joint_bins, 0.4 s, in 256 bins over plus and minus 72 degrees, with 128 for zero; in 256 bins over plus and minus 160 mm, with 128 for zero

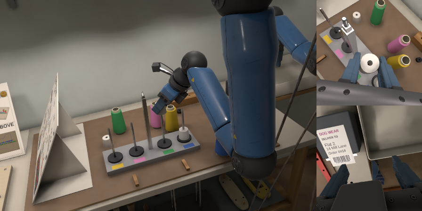R joints 4 26 88 0 -114 -4, 578 -251 159, 0 0 -100, 0 -100 0, 94. L joints 3 -18 139 -22 -90 -149, 399 317 200, 47 40 -79, 65 -76 0, 37. Torso joints 733. Base. Camera -410 529 694, 84 -21 -51, -30 -95 -10

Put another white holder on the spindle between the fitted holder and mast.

128 128 128 128 128 128 255 128 127 124 128 132 130 74 128 128 128 128
